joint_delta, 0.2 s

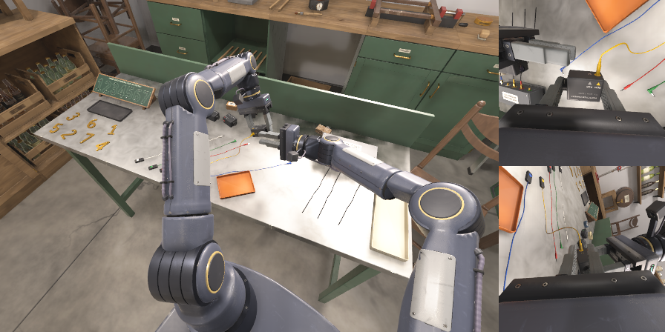R joints -16 80 31 59 44 37 -7, 517 321 138, -9 97 -24, 22 25 94, 18. L joints 25 50 11 49 -4 91 -9, 559 354 123, -14 -45 -88, -15 89 -43, 60. Torso joints 527. Camera 36 46 685, 51 35 -79, 57 -82 0

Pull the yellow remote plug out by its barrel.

R494516506485502501494500 L511493507510511514490490
